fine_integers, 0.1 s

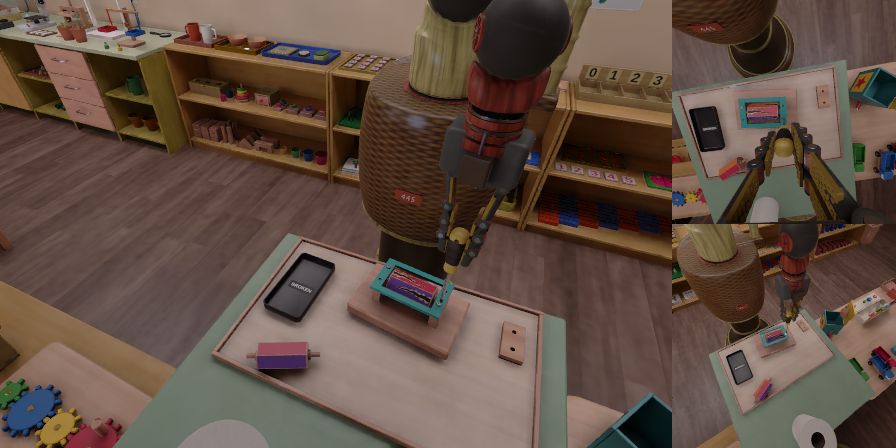R 423 141 939, 0 -1 -100, 7 100 -1, 24. Camera 853 170 1312, -67 -36 -65, -47 88 0
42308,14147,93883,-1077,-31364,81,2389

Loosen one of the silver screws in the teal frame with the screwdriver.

42325,14201,93920,-9414,-29917,85,1517
